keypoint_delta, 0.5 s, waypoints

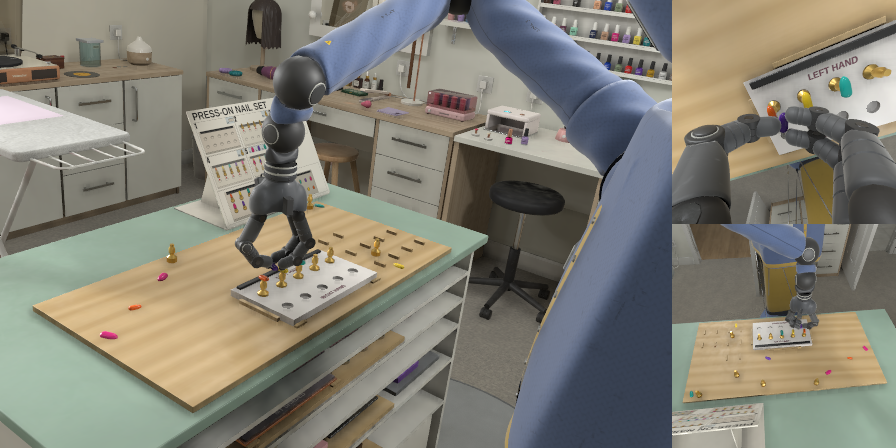R -68 558 1143, -1 100 -1, 87 1 49, 5, tips 0 -15 159, 15 11 160, -15 13 160. Base. Camera 1443, 4 37 93, 100 -9 0

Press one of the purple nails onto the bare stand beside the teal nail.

R572503615509500496491500503t500502499i500500500m500497499 B500500500
